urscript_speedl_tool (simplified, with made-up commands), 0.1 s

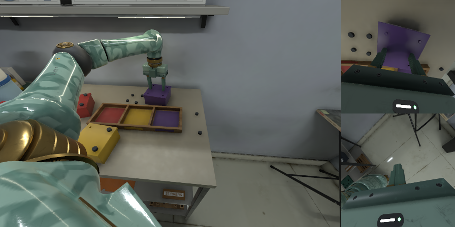R 516 290 -302, 27 87 43, 84 1 -54, 0. L -72 334 559, 0 100 -1, 97 0 -25, 60. Base. Head 42 43. Camera 413, 0 68 73, 100 0 0

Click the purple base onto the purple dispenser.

right: speedl(in_tool([0.000, 0.000, 0.000, 0.00, 0.00, 0.00]), a=5)
right: rq_move(255)
left: speedl(in_tool([-0.004, 0.001, 0.018, -0.02, 0.02, 0.00]), a=5)
left: rq_move(170)
set_base([0.000, 0.000, 0.00])
set_head([0.00, 0.00])
